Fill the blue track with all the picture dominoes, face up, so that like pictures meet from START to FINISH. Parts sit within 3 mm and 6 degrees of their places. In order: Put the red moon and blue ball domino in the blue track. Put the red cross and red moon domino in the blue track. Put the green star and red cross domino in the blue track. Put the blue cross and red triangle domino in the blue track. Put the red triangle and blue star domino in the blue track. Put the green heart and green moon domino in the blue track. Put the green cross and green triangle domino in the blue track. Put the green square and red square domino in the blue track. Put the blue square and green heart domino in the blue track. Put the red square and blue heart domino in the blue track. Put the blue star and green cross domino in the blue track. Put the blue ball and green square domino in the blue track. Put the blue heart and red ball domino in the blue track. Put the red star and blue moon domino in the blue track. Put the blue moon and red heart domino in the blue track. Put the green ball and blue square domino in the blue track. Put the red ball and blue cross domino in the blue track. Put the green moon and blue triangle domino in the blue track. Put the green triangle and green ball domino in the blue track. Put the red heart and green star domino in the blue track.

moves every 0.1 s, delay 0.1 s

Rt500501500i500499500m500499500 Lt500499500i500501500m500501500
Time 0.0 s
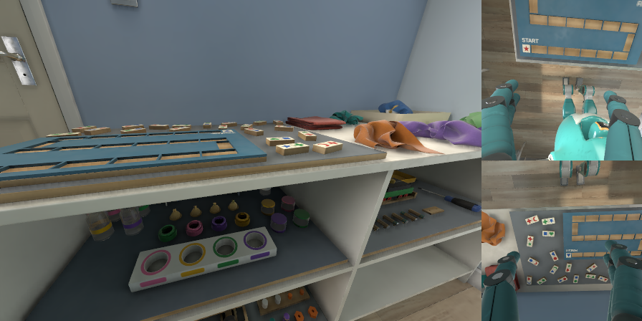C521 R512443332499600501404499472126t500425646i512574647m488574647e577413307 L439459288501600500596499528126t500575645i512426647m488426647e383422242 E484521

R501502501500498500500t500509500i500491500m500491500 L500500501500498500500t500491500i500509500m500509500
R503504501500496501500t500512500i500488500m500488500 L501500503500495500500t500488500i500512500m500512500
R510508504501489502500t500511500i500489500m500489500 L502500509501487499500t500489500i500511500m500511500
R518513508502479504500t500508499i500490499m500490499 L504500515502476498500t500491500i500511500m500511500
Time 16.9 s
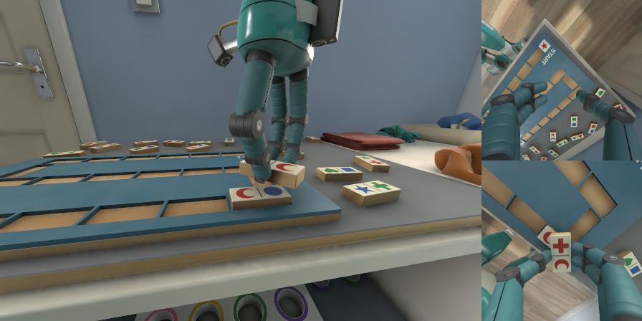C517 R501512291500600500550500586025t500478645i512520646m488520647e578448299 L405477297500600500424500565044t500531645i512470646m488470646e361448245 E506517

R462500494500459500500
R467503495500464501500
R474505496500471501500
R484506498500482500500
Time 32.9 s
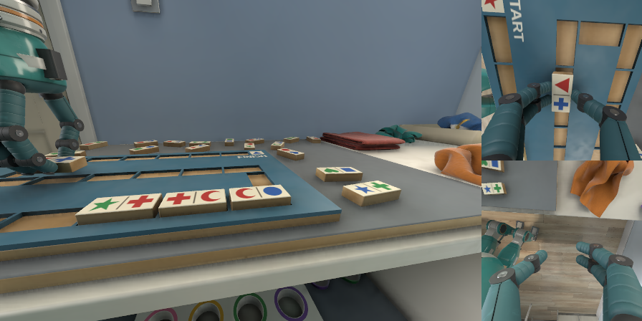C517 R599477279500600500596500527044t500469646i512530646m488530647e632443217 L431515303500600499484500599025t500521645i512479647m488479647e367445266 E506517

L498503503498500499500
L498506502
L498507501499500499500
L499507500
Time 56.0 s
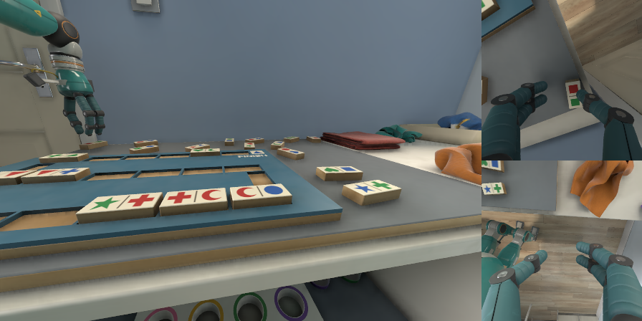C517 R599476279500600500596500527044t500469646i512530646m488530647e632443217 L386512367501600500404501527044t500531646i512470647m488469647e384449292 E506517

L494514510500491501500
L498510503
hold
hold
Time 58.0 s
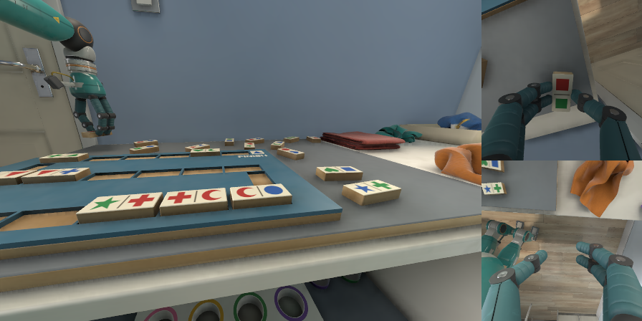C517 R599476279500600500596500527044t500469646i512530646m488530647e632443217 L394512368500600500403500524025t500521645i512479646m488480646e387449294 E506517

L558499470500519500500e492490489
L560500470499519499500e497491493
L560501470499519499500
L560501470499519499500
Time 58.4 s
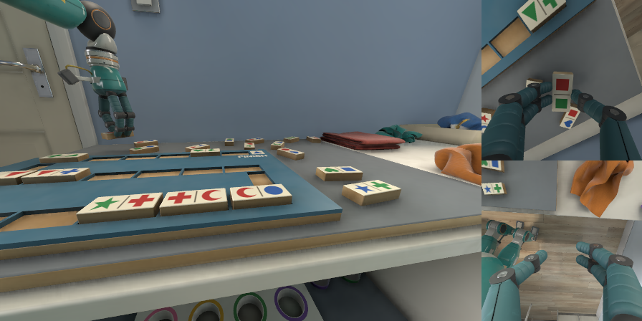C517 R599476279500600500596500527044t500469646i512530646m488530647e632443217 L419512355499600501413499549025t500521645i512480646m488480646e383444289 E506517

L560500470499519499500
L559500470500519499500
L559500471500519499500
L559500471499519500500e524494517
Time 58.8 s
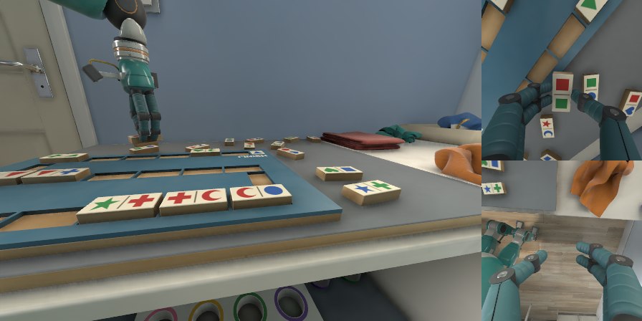C517 R599476279500600500596500527044t500469646i512530646m488530647e632443217 L444512342500600501430499572025t500521645i512480646m488480646e387442292 E506517

L559500470499519500500e531491519
L559500470500519499500
L559500470500519499500
L559500470499519500500
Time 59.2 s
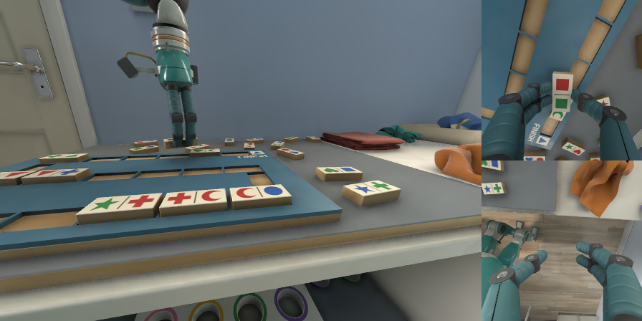C517 R599477279500600500596500527044t500469646i512530646m488530647e632443217 L470512329500600501453499588025t500521645i512480646m488480646e399439300 E506517

L559500471499519500500e547496518
L552502475500517499500e544495513
L542504479500514499500e538500510
L526506486500508500500
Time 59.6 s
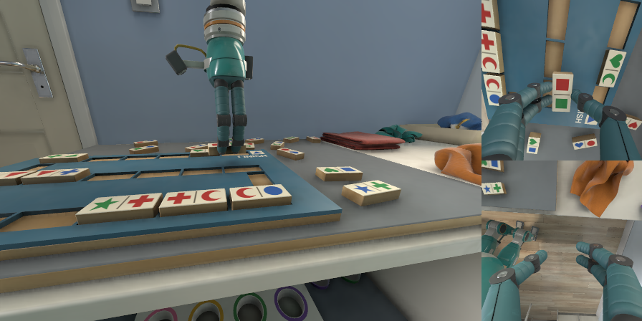C517 R599477279500600500596500527044t500469646i512530646m488530647e632443217 L493513317500600501478499598025t500521645i512480646m488480646e418437308 E506517

L512506494500504500500
L504504499
hold
hold
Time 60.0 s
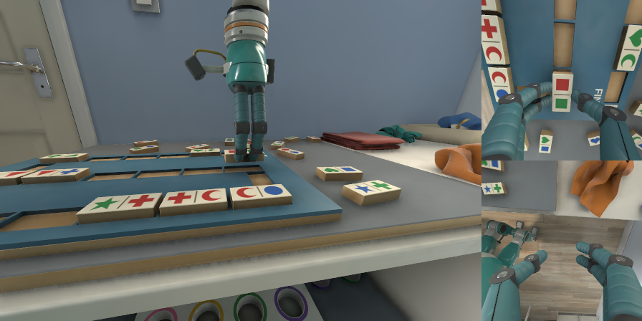C517 R599476279500600500596500527044t500469646i512530646m488530647e632443217 L498515314500600500484499599025t500521645i512480646m488480646e426439310 E506517

hold
L500504500
L500507499
L500509499
L500508500
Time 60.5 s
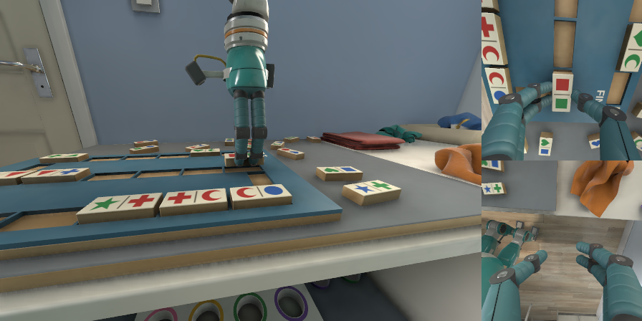C517 R599476279500600500596500527044t500469646i512530646m488530647e632443217 L498517314500600500484500599025t500521645i512480646m488480646e426440310 E506517

L500506500
L499504500
hold
L500501500
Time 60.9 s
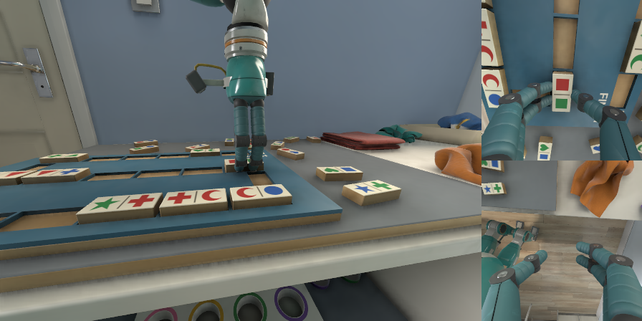C517 R599476279500600500596500527044t500469646i512530646m488530647e632443217 L498519314500600500484500599025t500521645i512480646m488480646e426441311 E506517

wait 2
Lt500492497i500506498m500507498
L500501500t500497499i500502499m500502499
Lt500501500i500499500m500499500
L500500500t500502500i500498500m500498500
Lt500503500i500496500m500497500
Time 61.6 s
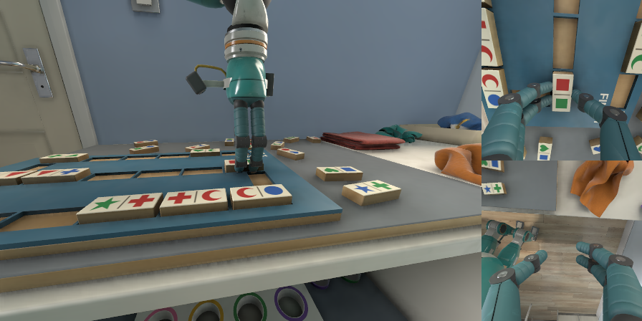C517 R599476279500600500596500527044t500469646i512530646m488530647e632443217 L498519314500600500484500599026t500522645i512479646m488479646e426441311 E506517

L500499500t500504500i500495500m500496500
L500494500t500507500i500491500m500493500
L502488500500501500500i500494501
L512484500m500495500
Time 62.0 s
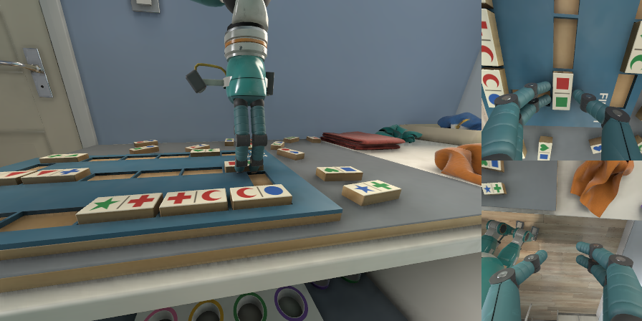C517 R599476279500600500596500527044t500469646i512530646m488530647e632443217 L498518314500600500484500599035t500527645i512474646m488475647e426441311 E506517

L526484500500502500500
L543489499500503500500
L556496499500504500500e553500501
L562499499500504500500
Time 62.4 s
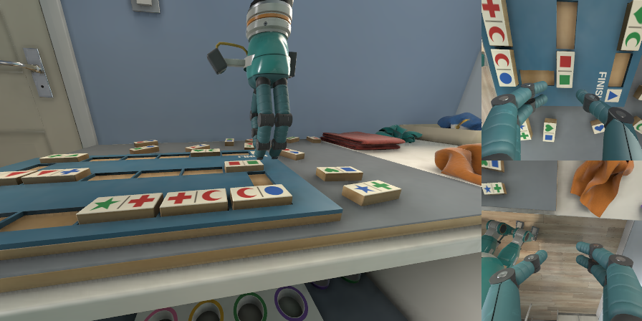C517 R599476279500600500596500527044t500469646i512530646m488530647e632443217 L509512314500600500487500599043t500531645i512470647m488470647e436439311 E506517

L561501499500504500500
L551506498500503499500
L537511499501502499500
L520512500
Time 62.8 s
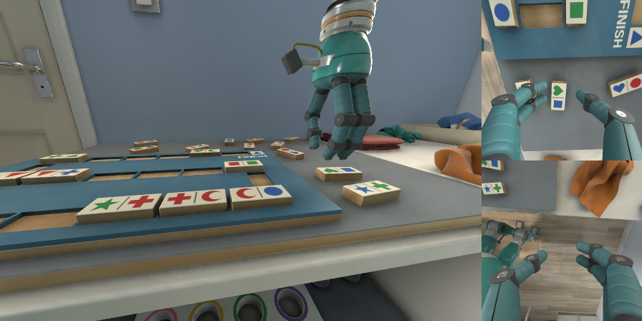C517 R599477279500600500596500527044t500469646i512530646m488530647e632443217 L534513313499600499492501600044t500531645i512470647m488470647e460442309 E506517

L507512500
hold
L499503500
hold
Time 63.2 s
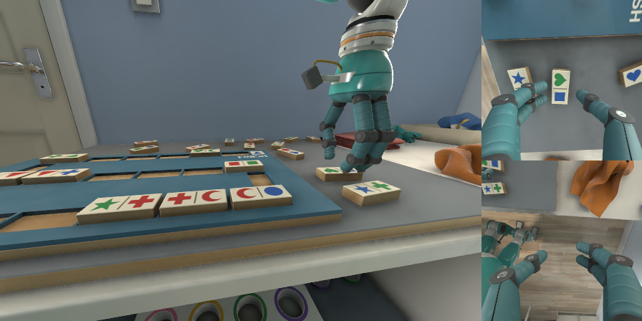C517 R599477279500600500596500527044t500469646i512530646m488530647e632443217 L539518313500600500493500600044t500531645i512470647m488470647e466446308 E506517

hold
L500507499500501500500t500496500i500505500m500504500
L500514498t500495500i500506500m500505500
L500513498t500495500m500505500
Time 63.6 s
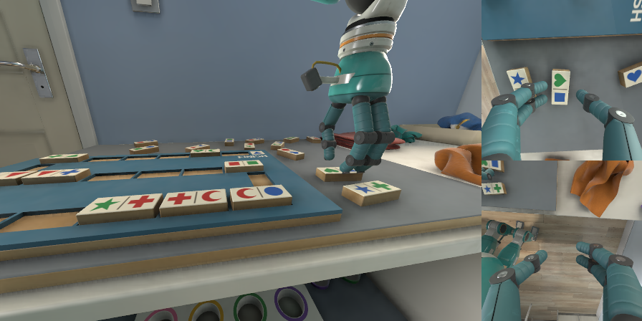C517 R599477279500600500596500527044t500469646i512530646m488530647e632443217 L539519313500600500493500600043t500531645i512471647m488470647e465446308 E506517

L500507500t500495500i500506500m500505500
Lt500495500i500506500m500505500
Lt500495500i500506500m500505500
Lt500495500i500506500m500505500
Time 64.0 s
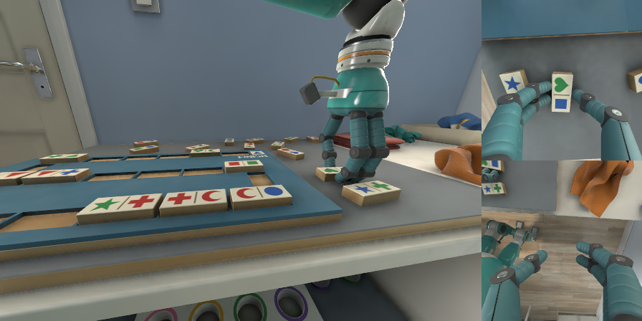C517 R599477279500600500596500527044t500469646i512530646m488530647e632443217 L539523313500600500494500600030t500524645i512478647m488476647e466448309 E506517

L500499500t500501500i500501500m500505500
L500493500t500497499i500504499m500502499
L499485500500501500500t500492497i500506497m500504498
L494478501500507500500t500487496i500509497m500506498
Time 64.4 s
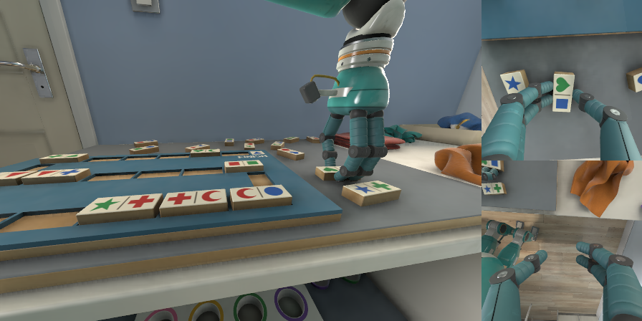C517 R599477279500600500596500527044t500469646i512530646m488530647e632443217 L539521313500600500494500600027t500524646i512480647m488480647e465446309 E506517

L487477503500514500500m500507498
L477484506499524501500i500509497
L470492509499533501500
L465498510499539501500
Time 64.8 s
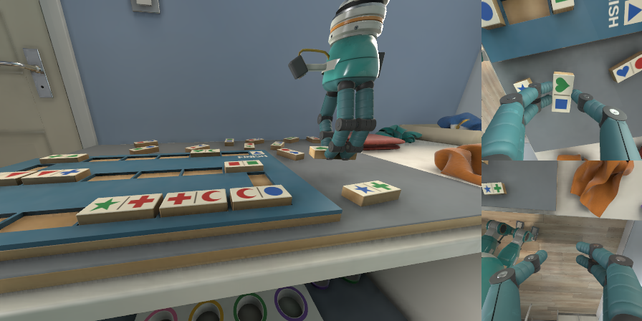C517 R599477279500600500596500527044t500469646i512530646m488530647e632443217 L533513314500600500514500599025t500522645i512480647m488479646e459443310 E506517

L464499510499540500500
L464500510500541500500
L464501510500541501500e466503503
L464500510500540501500e465503501
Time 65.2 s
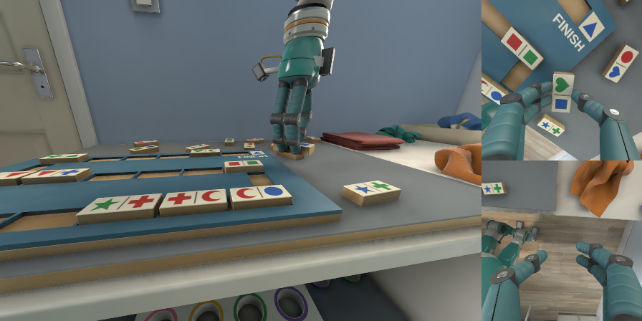C517 R599477279500600500596500527044t500469646i512530646m488530647e632443217 L518512318501600500567500574025t500522645i512480647m488479646e444445313 E506517

L464500510499540501500e464502499
L464500510499541501500
L464500510499541501500
L464500510499541501500
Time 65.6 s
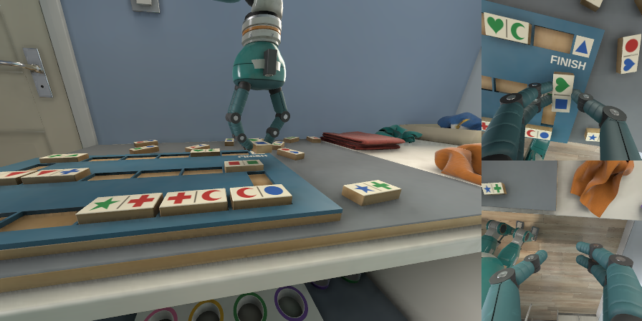C517 R599476279500600500596500527044t500469646i512530646m488530647e632443217 L503512323500600500597500524025t500522645i512480647m488479646e429446312 E506517

L464500510500541500500
L464500510500540500500
L464500510499540501500
L464500510499541501500e469503489
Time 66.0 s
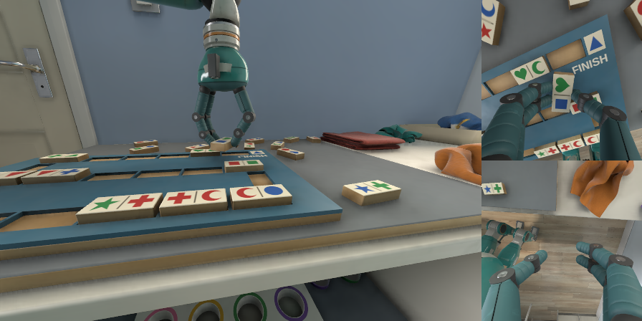C517 R599476279500600500596500527044t500469646i512530646m488530647e632443217 L487512327501600500594499465025t500522645i512480647m488479646e414449310 E506517

L464500510500541500500e469501487
L464500510500541500500e472502487
L465501510499540501500e474503487
L469503509499535501500e478503488
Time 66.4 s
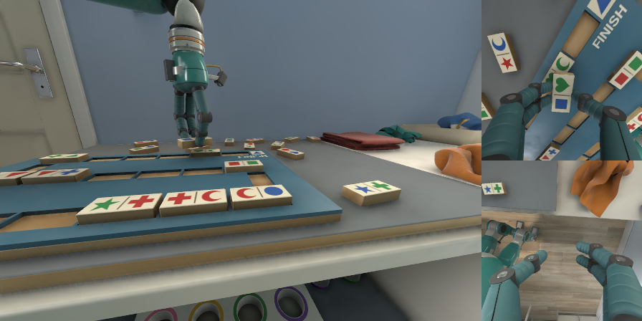C517 R599477279500600500596500527044t500469646i512530646m488530647e632443217 L471512331501600500557500418025t500522645i512480647m488479646e401450305 E506517

L474505507500529500500
L484506504500518500500
L493505502500509501500
L499503501
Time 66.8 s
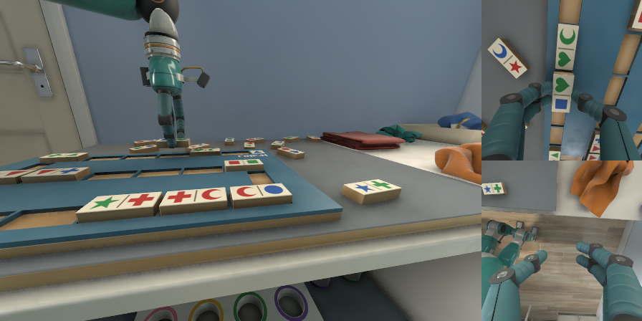C517 R604475281500600500596500527044t500469646i512530646m488530647e637442219 L465513337501600500519500402025t500522645i512480647m488479646e398450303 E506517

hold
hold
hold
L500504499500498499500
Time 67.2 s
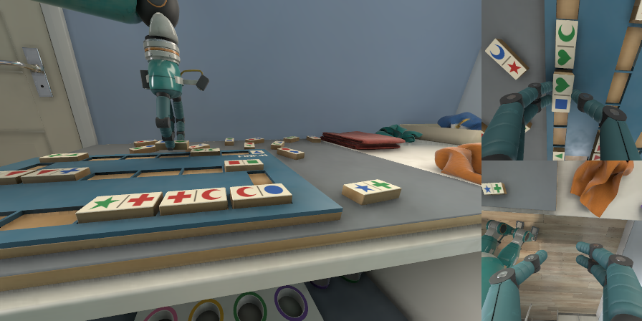C517 R604475282500600500596500527044t500469646i512530646m488530647e637442219 L465513338500600500516500401025t500522645i512480647m488479646e398451304 E506517

L500508499499497499500
L499509499
L500508500
L500506500
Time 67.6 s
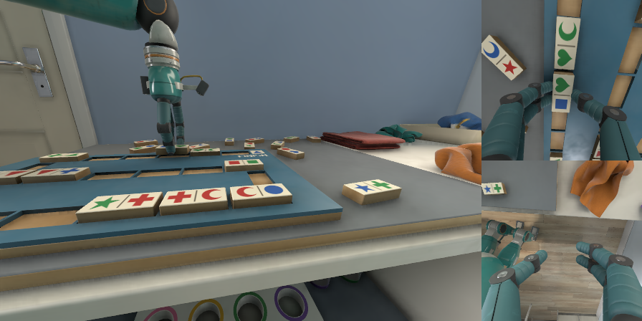C517 R604475282500600500596500527044t500469646i512530646m488530647e637442219 L465516337501600499519499402025t500522645i512480647m488479646e398452304 E506517

L500504500
L500502500
hold
hold
Lt500494498i500504499m500504499
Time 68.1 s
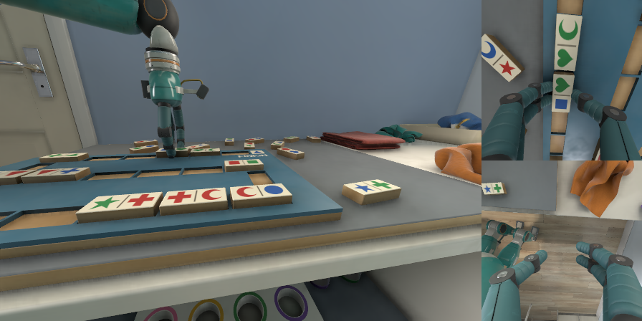C517 R604475282500600500596500527044t500469646i512530646m488530647e637442219 L465518337501600499519499402025t500522645i512480647m488479646e398453304 E506517

L500500500t500499500i500500501m500501500
Lt500502500i500498500m500498500
Lt500503500i500497500m500497500
Lt500503500i500496500m500496500
L500499500t500507500i500490500m500492500
L500495500i500489500
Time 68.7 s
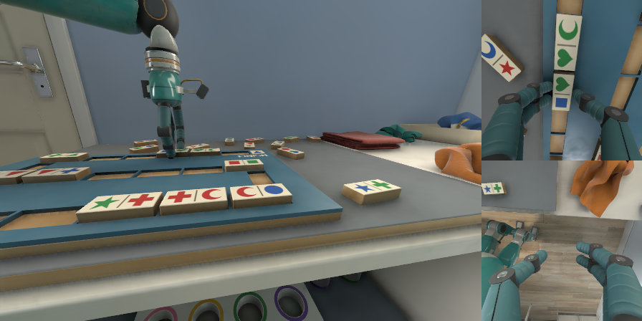C517 R604475282500600500596500527044t500469646i512530646m488530647e637442219 L465518337501600499519499402030t500525646i512478647m488477647e398453304 E506517

L498489502500499500500i500492500m500495500
L491484510500496500500i500498500
L482484520500492500500
L469490534500487500500
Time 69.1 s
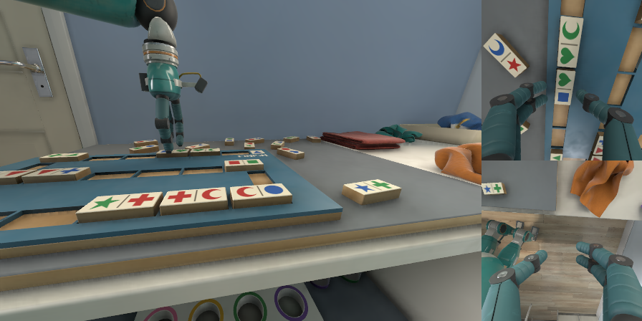C517 R604475281500600500596500527044t500469646i512530646m488530647e637442219 L463513339501600499521499402044t500531646i512469647m488470647e398451303 E506517

L458496546500483500500
L453500551500481501500e502501502
L452500552501480501500
L453499552501480501500
